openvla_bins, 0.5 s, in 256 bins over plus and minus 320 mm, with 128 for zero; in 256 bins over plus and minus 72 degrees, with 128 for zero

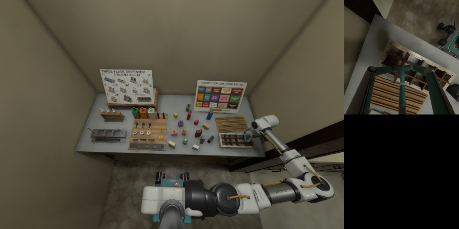R 599 198 1058, 0 52 85, -100 -7 4, 0, tips 0 -7 198, 5 4 197, -2 4 198. Base. Camera 1098, -1 -50 -87

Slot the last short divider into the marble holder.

129 128 129 125 128 128 65 128 128 128 128 128 128 128 128 128 128 128 128
